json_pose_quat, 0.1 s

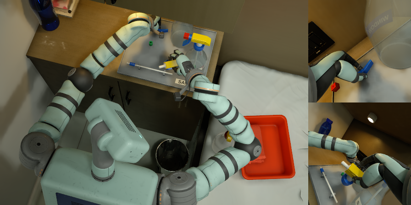R 565 -112 957, 26 42 -87, 79 43 44, 18, tips 12 27 103, 19 58 105, 4 58 103. L 772 -5 801, -1 -21 -98, -100 0 1, 1, tips 13 -29 105, 13 -48 105, 5 -37 62. Base. Camera 0 -189 2150, 33 8 -94, 26 -97 0
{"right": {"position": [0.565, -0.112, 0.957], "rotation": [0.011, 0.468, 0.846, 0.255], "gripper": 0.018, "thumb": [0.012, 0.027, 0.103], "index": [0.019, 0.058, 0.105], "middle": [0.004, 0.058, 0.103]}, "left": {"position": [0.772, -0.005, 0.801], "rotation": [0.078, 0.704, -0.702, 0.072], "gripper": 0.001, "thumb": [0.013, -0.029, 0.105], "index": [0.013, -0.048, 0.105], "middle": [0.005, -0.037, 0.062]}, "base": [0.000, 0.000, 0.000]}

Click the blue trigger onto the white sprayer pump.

{"right": {"gripper": 0.003, "thumb": [0.015, 0.055, 0.090], "index": [0.018, 0.042, 0.100], "middle": [0.004, 0.043, 0.097]}, "left": {"position": [0.773, -0.005, 0.801], "gripper": 0.000, "thumb": [0.013, -0.034, 0.104], "index": [0.014, -0.044, 0.105], "middle": [0.005, -0.036, 0.063]}}
